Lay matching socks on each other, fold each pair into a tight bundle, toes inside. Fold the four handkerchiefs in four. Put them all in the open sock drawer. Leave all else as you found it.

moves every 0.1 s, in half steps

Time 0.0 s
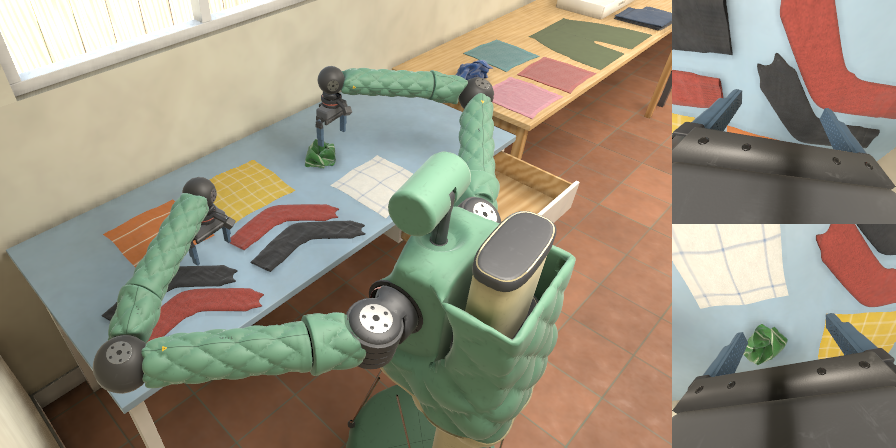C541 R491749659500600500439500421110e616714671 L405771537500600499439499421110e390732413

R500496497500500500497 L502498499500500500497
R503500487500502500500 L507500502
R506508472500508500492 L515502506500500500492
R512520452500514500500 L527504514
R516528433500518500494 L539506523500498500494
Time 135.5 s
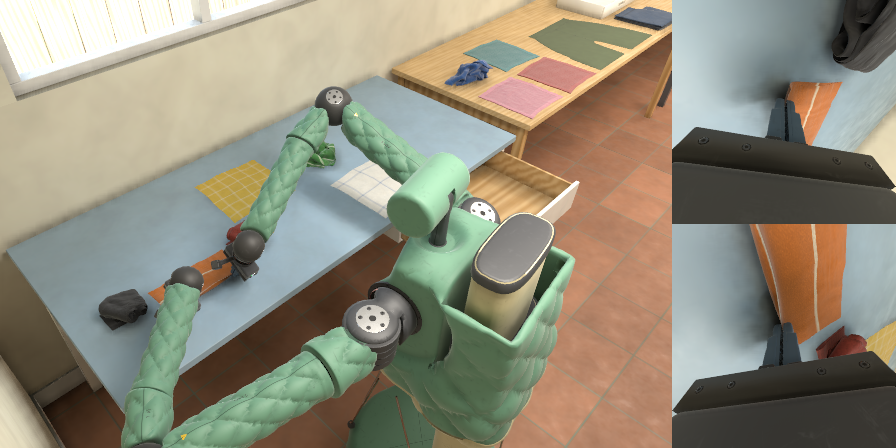C541 R418798542465587536439450562002e497695619 L382798507465587535439450562002e413745362

hold
R500494503501500502516 L500492503501500502516
R496492508 L495490507
hold
R501494502 L501494502
R511488494 L511490494
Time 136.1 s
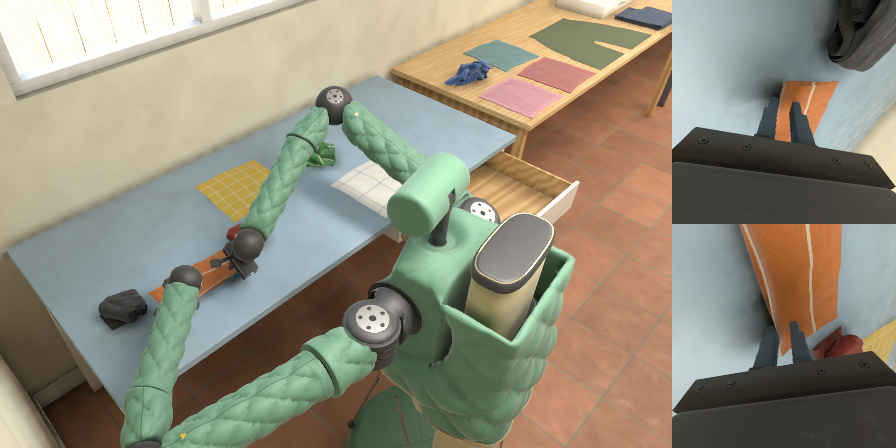C541 R417797543465586536439450561018e498695619 L381797507465587536439450562018e413745363

R517478486 L517482489
R517466486499496498500 L516466487499500498500
R511458488499492496503 L511454488497500497503
R503462495498484488500 L501456489492500493500
R499474496497476484505 L496468488490500490505
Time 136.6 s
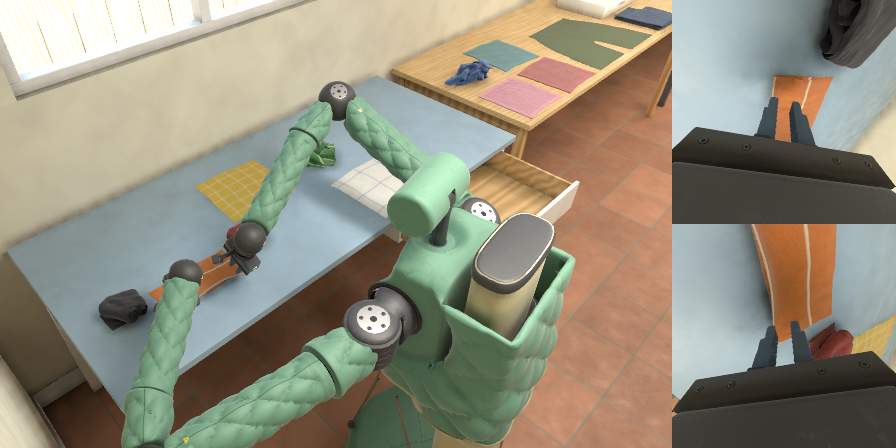C541 R420790540466588534434452558021e500691620 L384789504467588534438453563021e414744361

R493476498498470481500 L486470486487500487500
R493476501498468481500 L482468481487500487500
R490472500498468481500 L478464476487500487500
R490472500498470481504e501512507 L476460476487498487504e492484512
R487474500498470481500e495514504 L473458476487498487500
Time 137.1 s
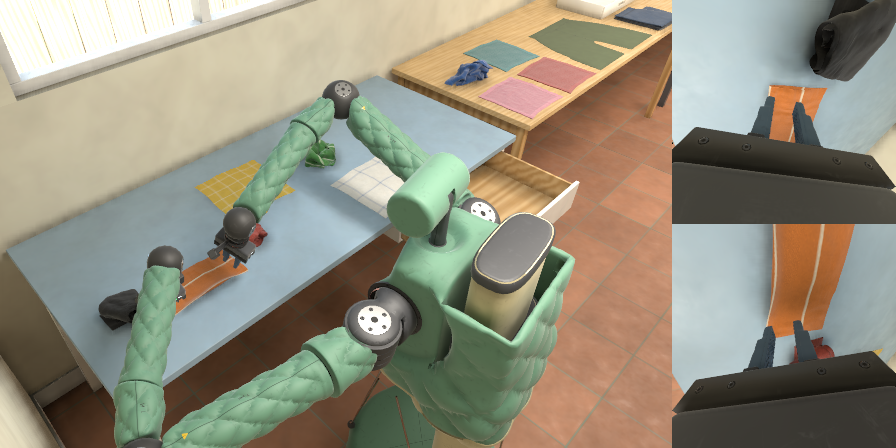C541 R417784540473593524415465540027e503692624 L379782500476594524434466567027e413741363

R486478501498470481503e493518503 L470460475488500489500
R486482501496470480500 L470464475488500489500
R486486501498470481500 L470464478488500489504
R484490500497468484500 L473466483488500489500
R484494500497466487500 L477470488491500492500
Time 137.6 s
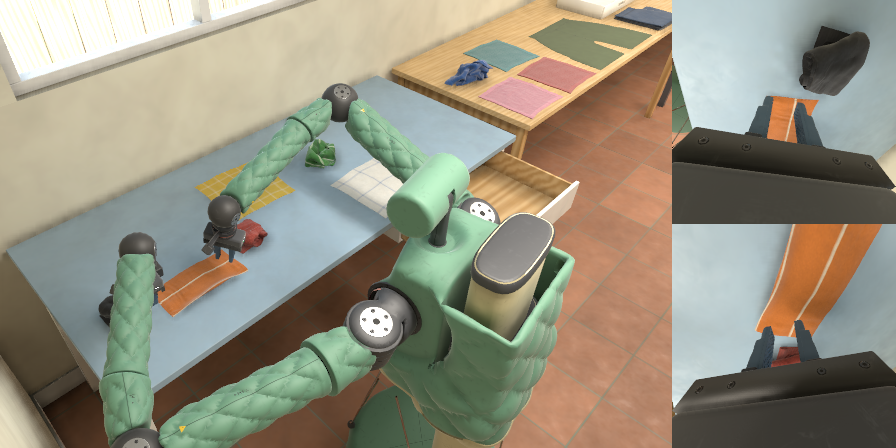C541 R412780540484598515402483513030e502696625 L370773494487598514431481570031e411738366

R483498498497466490500 L481474489493500495500
R482498497497464493503 L480474491495500497500
R481498495498466494500 L478476492495500497500
R479496496498466494500 L477476493493498495503
R476496496497466493500 L478476495495500497500
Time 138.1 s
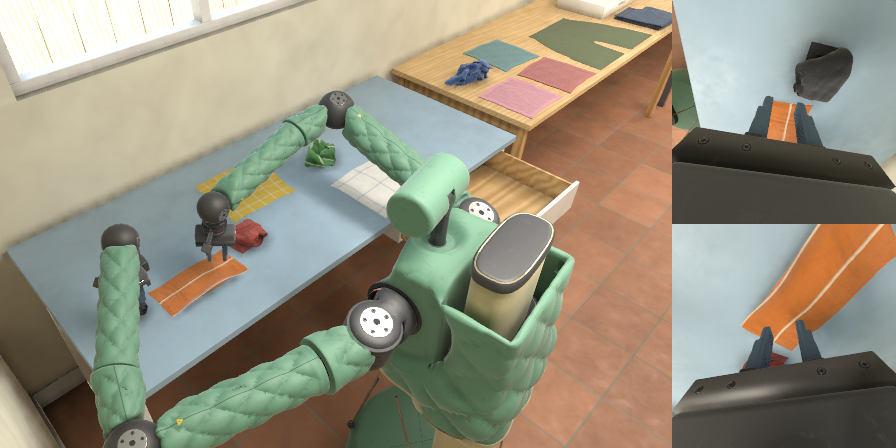C541 R407780540488599509402490485033e499702625 L364767491492599509430488570031e409736370

R475498494497464493500e475528484 L478476495495500497500
R474498493497466493500e472528481 L476476496495500497500
R474496493498466494500 L475476497496500495500
R472498494498466494503 L475476497496500495500
R470498491498464491500 L475478497495500497500
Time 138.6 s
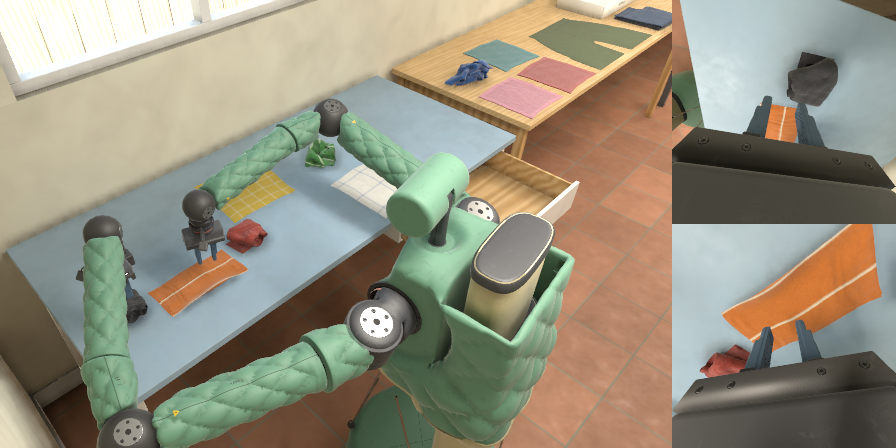C541 R399780538494600503412496453033e494708623 L357762490496600504429495571034e406734374

R468496492498464491500 L473478499495500497500
R468496492498466494500 L473480499495500497500
R474498493498472494500 L480480501496500495500
R482496497499480496500 L487484500
R493496498499490498500 L494490499
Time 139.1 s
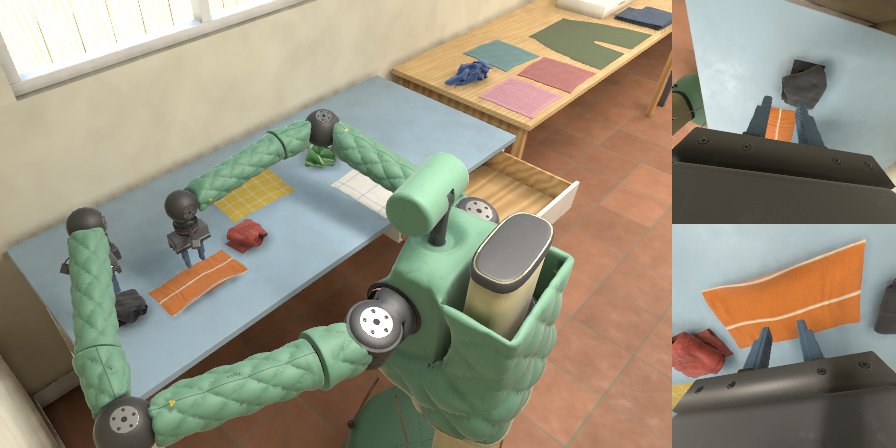C541 R391780536500600500428500431036e488713617 L350758490500600501429500571034e403732379

L500494500498500501500
hold
hold
hold
hold
R500498500
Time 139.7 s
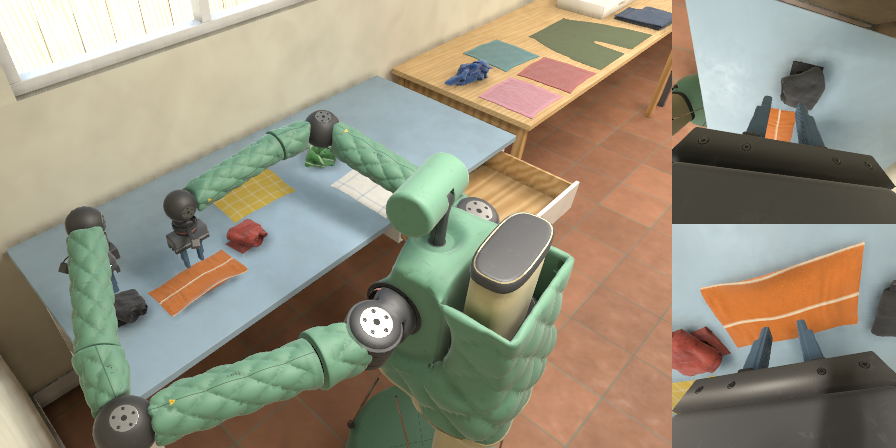C541 R391780536500600500429500430036e488713617 L350757490500600500429500571034e403732379

hold
hold
R503496500
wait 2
R503506500
R502516499500498500503
R502530499
